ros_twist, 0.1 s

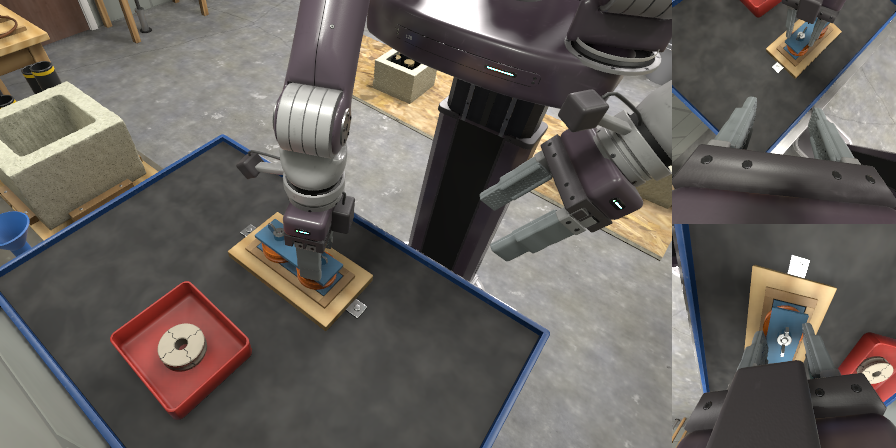R 516 16 65, -1 -1 -100, 91 41 -1, 46. L 414 203 185, 36 -50 -79, -82 -57 -1, 66. Base. Camera 773 251 532, -51 -41 -75, -64 77 2

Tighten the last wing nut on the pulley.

right_twist: {linear: {x: 0.000, y: 0.000, z: 0.000}, angular: {x: -0.02, y: 0.01, z: -1.67}}
right_gripper: {position: 0.007}
left_twist: {linear: {x: 0.000, y: 0.000, z: 0.000}, angular: {x: 0.00, y: 0.00, z: 0.00}}
left_gripper: {position: 0.066}
cmd_vel: {linear: {x: 0.000, y: 0.000}, angular: {z: 0.00}}
